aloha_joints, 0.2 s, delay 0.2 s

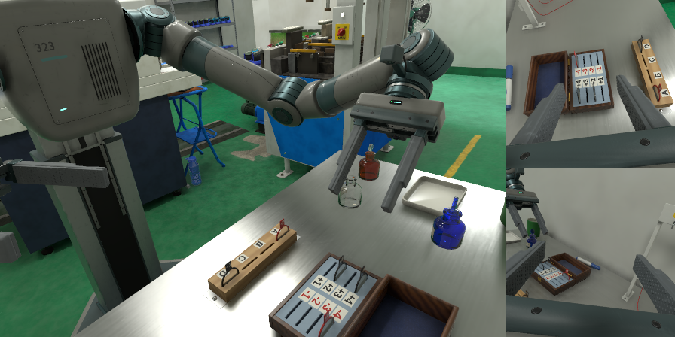R joints 12 32 6 138 -123 56 -8, 588 -221 260, 81 58 -7, 59 -81 10, 128. L joints 59 19 -21 65 -100 100 -62, 751 128 150, 0 -76 -65, -100 0 0, 75. Torso joints 709. Camera 932 -271 428, -63 62 -47, 73 68 -9
[1.028, 0.326, -0.358, 1.128, -1.739, 1.741, -1.089, 0.58, 0.203, 0.557, 0.107, 2.410, -2.150, 0.979, -0.133, 1.00, 0.709]

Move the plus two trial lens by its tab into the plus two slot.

[1.032, 0.328, -0.358, 1.124, -1.736, 1.744, -1.091, 0.58, 0.203, 0.557, 0.107, 2.411, -2.151, 0.980, -0.132, 1.00, 0.709]
